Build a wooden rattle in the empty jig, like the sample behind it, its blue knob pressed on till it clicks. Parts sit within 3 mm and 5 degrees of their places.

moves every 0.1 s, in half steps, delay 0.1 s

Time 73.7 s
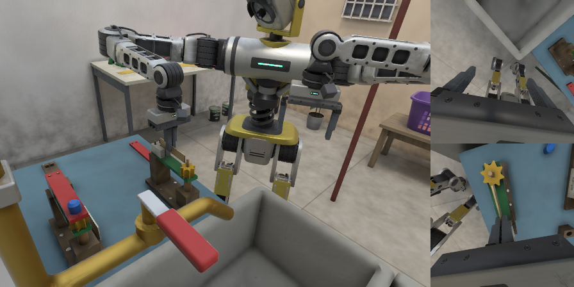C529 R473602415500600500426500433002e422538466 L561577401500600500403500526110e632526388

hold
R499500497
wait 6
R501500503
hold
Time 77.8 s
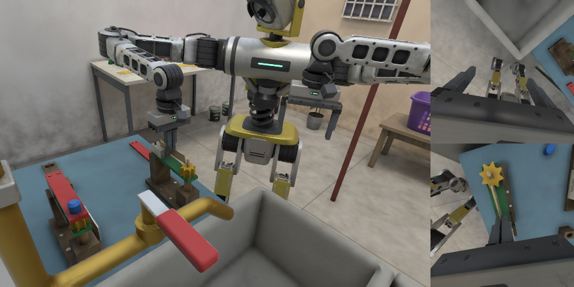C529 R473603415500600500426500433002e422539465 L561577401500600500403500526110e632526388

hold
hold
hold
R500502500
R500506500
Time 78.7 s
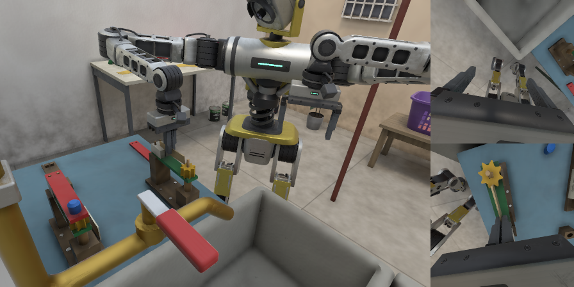C529 R472604415501600499426500433002e422540466 L562577401500600500403500526110e632526388

R500500500500500500500
R499496502502500501500
hold
hold
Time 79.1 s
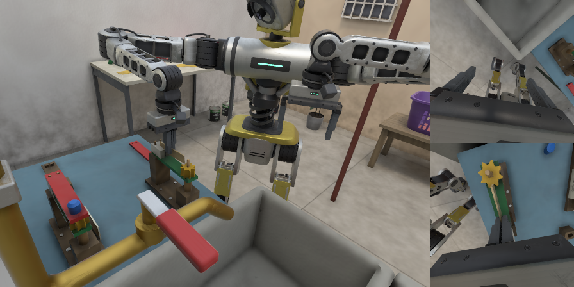C529 R472604415500600500426500433002e422540466 L561577401500600500403500526110e632526388

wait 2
R501496503
R500490504
R501492503502500501500
hold
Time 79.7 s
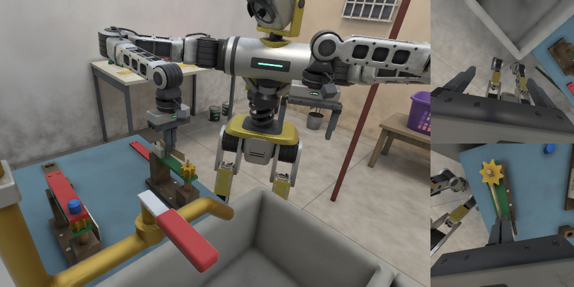C529 R472603415500600500426500433002e422539466 L561577401500600500403500526110e632526388

hold
hold
hold
R500504500
R500508500
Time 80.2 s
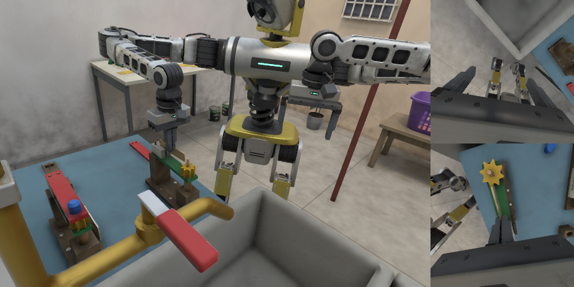C529 R473603415500600500426500432002e422539466 L561577401500600500403500526110e632526388

R500510500
R499510502
R499510502
R498512504
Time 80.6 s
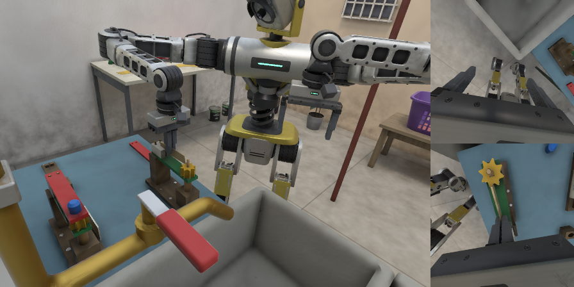C529 R473605415501600500426500432002e422540466 L562577401500600500403500526110e632526388

R500500500500500500500
R499496502502500501500
R500498500
hold
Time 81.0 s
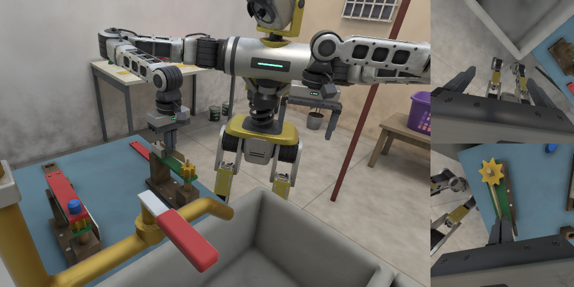C529 R473605415501600500426500432002e422540466 L561577401500600500403500526110e632526388

hold
hold
R496496498
R497492496
R497490496
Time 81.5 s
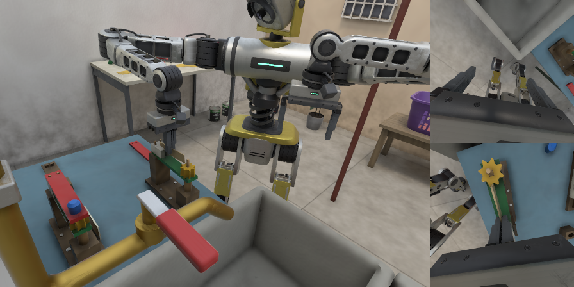C529 R472604415501600500426500433002e422540466 L561577401500600500403500526110e632526388

R499490497
R500494500
hold
hold
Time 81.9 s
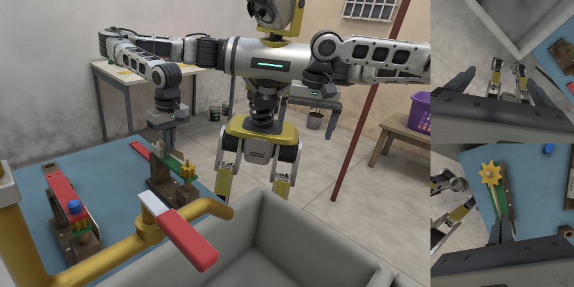C529 R472603415501600500426500433002e422540466 L561577401500600500403500526110e632526388

hold
R500502500
R500506500
R500510500
R499510502
R499510502
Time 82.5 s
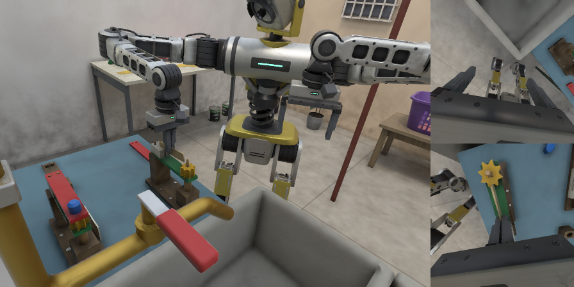C529 R472604415501600500426500432002e422540466 L561577401500600500403500526110e632526388

R499510502
R500510500
R500510500
R500510500
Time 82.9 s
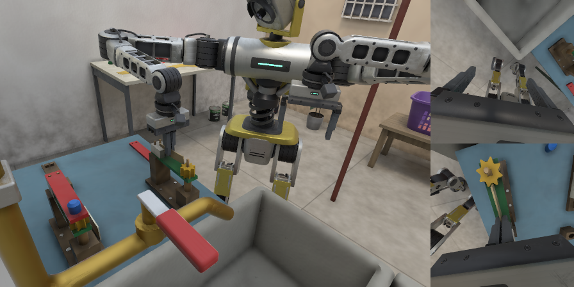C529 R472606415501600500426500432002e422541466 L561577401500600500403500526110e632526388

R500510500
R500510500
R498510499
R500510500
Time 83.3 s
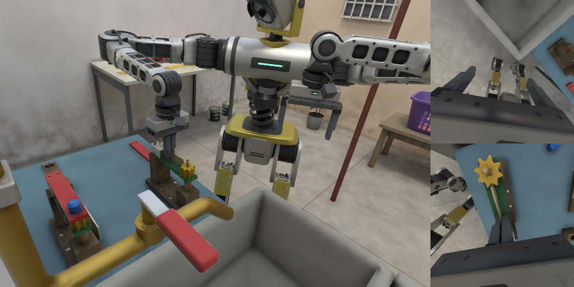C529 R472608415500600500426500432002e422541466 L562577401500600500403500526110e632526388

R500500500500500500500
hold
hold
hold
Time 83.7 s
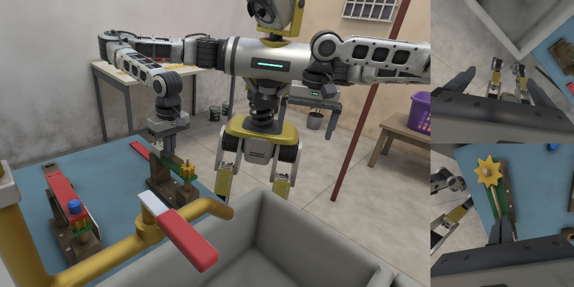C529 R472608415500600500426500433002e422542466 L561577401500600500403500526110e632526388

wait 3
R500498500
R500496500
R500496500
R502498501
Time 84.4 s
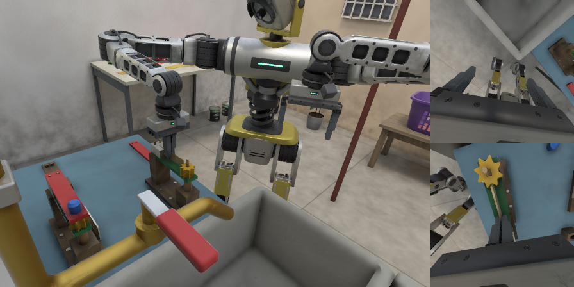C529 R472608415500600500426500433002e422541466 L561577401500600500403500526110e632526388

R502502501
R502506501
R500508500
R500510500
